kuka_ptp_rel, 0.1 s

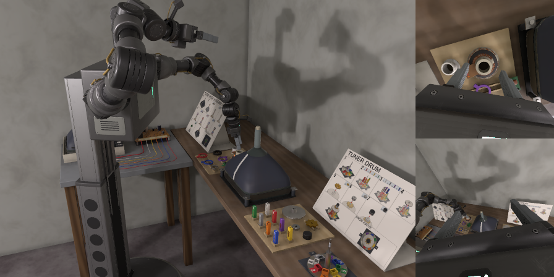R joints 122 49 -44 140 -71 6 -29, 385 -124 1495, 61 74 -29, 78 -61 8, 110. L joints 82 66 -121 94 -39 -12 -65, 475 514 850, 24 1 -97, 0 -100 0, 68. Torso joints 829. Base. Camera 599 -1378 1650, -15 92 -37, 99 15 -1

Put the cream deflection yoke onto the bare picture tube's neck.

L: PTP_REL {A1 -1.09, A2 -0.50, A3 -0.01, A4 -0.87, A5 1.04, A6 0.05, A7 -0.27}
